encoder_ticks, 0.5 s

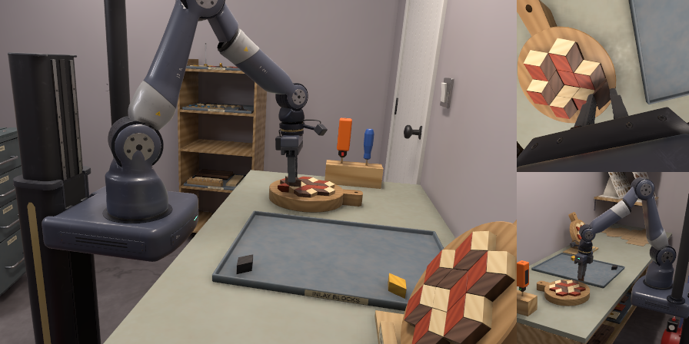R joints -35 30 96 -3 50 38, 411 239 93, 7 0 -100, -3 -100 -1, 28. Torso joints 515. Base. Camera 514 -855 404, -17 95 -27, 98 19 4
1647,2391,3142,2016,2619,2486,28,515,0,0,2048

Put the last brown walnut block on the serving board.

1593,2399,3148,2017,2609,2508,0,515,0,0,2048
